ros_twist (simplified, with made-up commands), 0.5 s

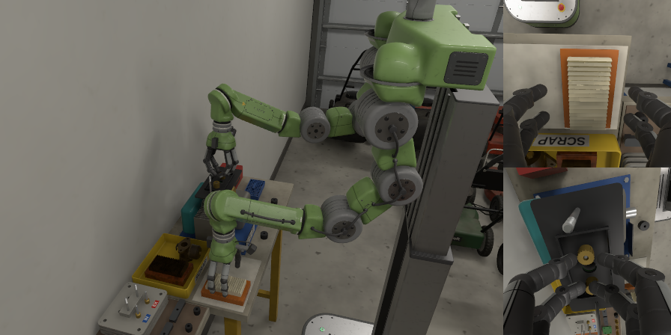R 552 -5 1084, 2 15 -99, -99 15 0, 22, tips 18 -19 147, 18 19 147, -18 9 143, -18 -10 143. L 439 287 924, 0 0 -100, 1 100 0, 95, tips 19 56 147, 18 -55 147, -18 -55 147, -18 55 147. Base. Camera 156 1040 1771, 23 -83 -51, -96 -27 0

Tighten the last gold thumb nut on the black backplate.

right_twist: {linear: {x: -0.029, y: -0.015, z: -0.014}, angular: {x: 0.00, y: 0.01, z: 2.16}}
right_gripper: {position: 0.002}
right_thumb: {thumb_x: 0.000, thumb_y: 0.009, thumb_z: 0.000}
right_index: {index_x: 0.000, index_y: -0.012, index_z: 0.000}
right_middle: {middle_x: 0.000, middle_y: 0.001, middle_z: 0.004}
right_ring: {ring_x: 0.000, ring_y: 0.000, ring_z: 0.004}
left_twist: {linear: {x: 0.000, y: 0.000, z: 0.000}, angular: {x: 0.00, y: 0.00, z: 0.00}}
left_gripper: {position: 0.095}
left_thumb: {thumb_x: 0.000, thumb_y: 0.000, thumb_z: 0.000}
left_index: {index_x: 0.000, index_y: 0.000, index_z: 0.000}
left_middle: {middle_x: 0.000, middle_y: 0.000, middle_z: 0.000}
left_ring: {ring_x: 0.000, ring_y: 0.000, ring_z: 0.000}
cmd_vel: {linear: {x: 0.000, y: 0.000}, angular: {z: 0.000}}
